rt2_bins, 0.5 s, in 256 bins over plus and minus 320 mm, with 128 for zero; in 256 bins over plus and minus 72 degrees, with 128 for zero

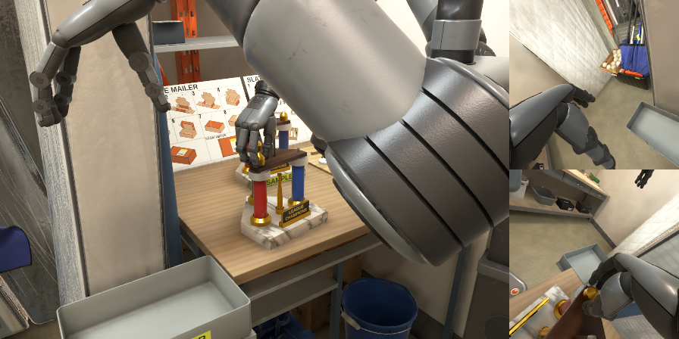R 412 40 200, 1 1 -100, -8 100 1, 32, tips 17 22 124, 26 70 125, 6 71 124, -13 40 67. L 291 439 409, 0 -1 -100, -64 -77 0, 96, tips 17 13 122, 29 -106 123, 6 -107 125, -18 -107 121. Base. Camera -139 667 509, 62 -69 -38, -75 -66 -3

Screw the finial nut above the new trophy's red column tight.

0 128 127 128 127 128 226 170 128 128 128 128 128 128 128 128 128 128 128 128 128 128 128 128 128 128 0 128 128 128 128 128 128 128 128 128 128 128 128 128 128 128
